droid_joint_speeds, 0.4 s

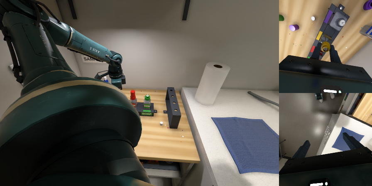R joints 123 33 -95 101 -60 97 -111, 401 -111 1240, 0 0 -100, 0 100 0, 110. L joints 25 119 -62 104 -69 53 147, 235 589 997, 0 1 -100, 32 95 1, 29. Torso joints 477. Base. Head 60 38. Camera 72 75 1418, 40 68 -61, 87 -50 0

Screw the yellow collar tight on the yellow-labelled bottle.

[0.00, 0.00, 0.00, 0.00, 0.00, 0.00, 0.00, 0.00, 0.03, -0.01, -0.01, 0.00, -0.02, 0.02, -0.29, 0.79, 0.000, 0.000, 0.000, 0.000, 0.00, 0.00]
